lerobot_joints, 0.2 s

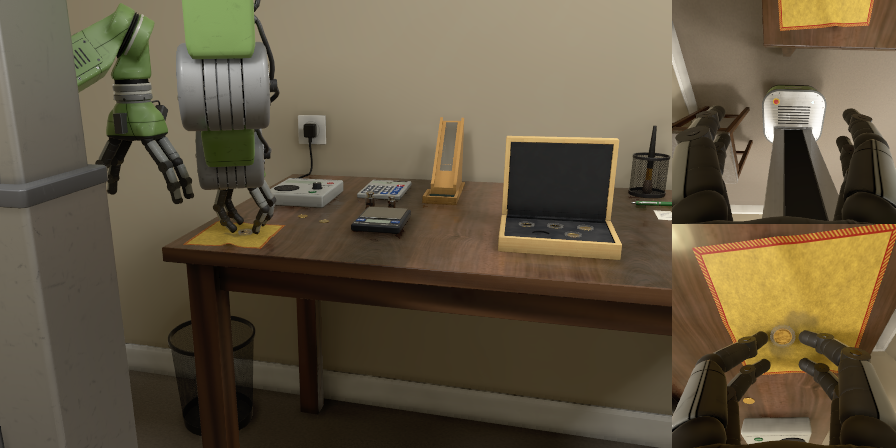R joints -25 7 35 65 136 118 75, 544 1 769, 19 0 -98, 0 100 0, 34, tips 18 -25 147, 18 25 146, -18 26 147, -18 -25 147. L joints -28 -64 94 85 113 156 -129, 308 78 884, 0 0 -100, 0 -100 0, 126, tips 18 74 147, 18 -74 147, -18 -74 147, -18 74 147. Torso joints 651. Camera -571 -522 1113, 92 28 -28, 28 -96 -2
{"right_j1.pos": -25.5, "right_j2.pos": 6.6, "right_j3.pos": 34.6, "right_j4.pos": 64.7, "right_j5.pos": 135.5, "right_j6.pos": 118.0, "right_j7.pos": 74.7, "right_grip.pos": 27, "right_thumb_x.pos": 18.4, "right_thumb_y.pos": -24.9, "right_thumb_z.pos": 146.7, "right_index_x.pos": 18.4, "right_index_y.pos": 24.7, "right_index_z.pos": 146.4, "right_middle_x.pos": -18.4, "right_middle_y.pos": 25.5, "right_middle_z.pos": 146.6, "right_ring_x.pos": -18.4, "right_ring_y.pos": -24.8, "right_ring_z.pos": 146.6, "left_j1.pos": -27.8, "left_j2.pos": -63.6, "left_j3.pos": 94.3, "left_j4.pos": 85.0, "left_j5.pos": 113.3, "left_j6.pos": 155.7, "left_j7.pos": -128.9, "left_grip.pos": 100, "left_thumb_x.pos": 18.4, "left_thumb_y.pos": 74.0, "left_thumb_z.pos": 146.6, "left_index_x.pos": 18.4, "left_index_y.pos": -74.1, "left_index_z.pos": 146.5, "left_middle_x.pos": -18.4, "left_middle_y.pos": -74.1, "left_middle_z.pos": 146.5, "left_ring_x.pos": -18.4, "left_ring_y.pos": 74.1, "left_ring_z.pos": 146.5, "t1.pos": 651.2}

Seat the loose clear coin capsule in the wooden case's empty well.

{"right_j1.pos": -25.5, "right_j2.pos": 6.5, "right_j3.pos": 34.7, "right_j4.pos": 64.7, "right_j5.pos": 135.3, "right_j6.pos": 118.3, "right_j7.pos": 74.5, "right_grip.pos": 28, "right_thumb_x.pos": 18.4, "right_thumb_y.pos": -24.9, "right_thumb_z.pos": 146.7, "right_index_x.pos": 18.4, "right_index_y.pos": 25.8, "right_index_z.pos": 146.5, "right_middle_x.pos": -18.4, "right_middle_y.pos": 26.0, "right_middle_z.pos": 147.1, "right_ring_x.pos": -18.4, "right_ring_y.pos": -24.7, "right_ring_z.pos": 146.6, "left_j1.pos": -27.8, "left_j2.pos": -63.6, "left_j3.pos": 94.3, "left_j4.pos": 85.0, "left_j5.pos": 113.3, "left_j6.pos": 155.7, "left_j7.pos": -129.0, "left_grip.pos": 100, "left_thumb_x.pos": 18.4, "left_thumb_y.pos": 74.0, "left_thumb_z.pos": 146.6, "left_index_x.pos": 18.4, "left_index_y.pos": -74.1, "left_index_z.pos": 146.5, "left_middle_x.pos": -18.4, "left_middle_y.pos": -74.1, "left_middle_z.pos": 146.5, "left_ring_x.pos": -18.4, "left_ring_y.pos": 74.1, "left_ring_z.pos": 146.5, "t1.pos": 651.0}
